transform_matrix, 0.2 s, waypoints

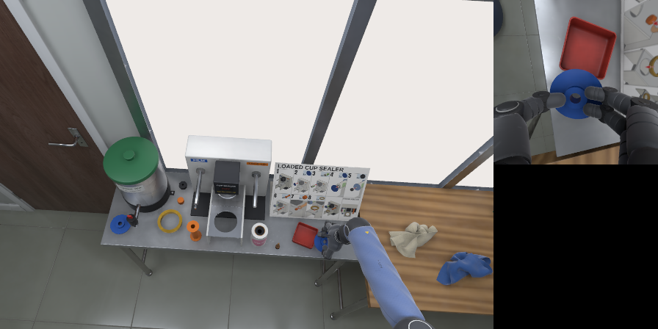R 786 -645 49, 17 12 -98, 98 -14 16, 28, tips 0 -28 159, 15 23 160, -15 23 160. Base. Camera 290 -282 1550, 50 1 -86, 6 -100 3
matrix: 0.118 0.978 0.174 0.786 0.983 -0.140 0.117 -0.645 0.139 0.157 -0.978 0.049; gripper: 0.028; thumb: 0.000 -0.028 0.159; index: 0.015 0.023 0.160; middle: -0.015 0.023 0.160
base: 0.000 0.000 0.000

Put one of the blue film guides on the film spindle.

matrix: 0.047 0.949 0.312 0.779 0.971 -0.117 0.209 -0.605 0.235 0.293 -0.927 0.072; gripper: 0.014; thumb: 0.000 -0.017 0.155; index: 0.015 0.015 0.157; middle: -0.015 0.015 0.157
